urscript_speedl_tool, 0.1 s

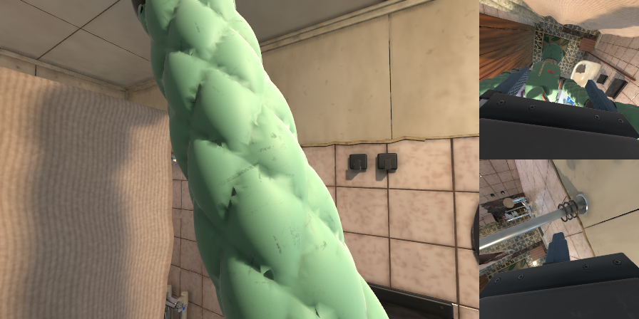R -13 -219 840, -12 80 59, 68 -37 64, 0. L -283 -273 171, 0 100 0, 53 0 85, 110. Camera 1758, 0 -4 100, 100 0 0

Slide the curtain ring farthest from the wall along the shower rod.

speedl(in_tool([0.012, 0.107, 0.099, -0.24, 0.26, 0.02]), a=5) # right
rq_move(255) # right
speedl(in_tool([-0.005, 0.002, -0.001, 0.00, 0.00, 0.00]), a=5) # left
rq_move(0) # left
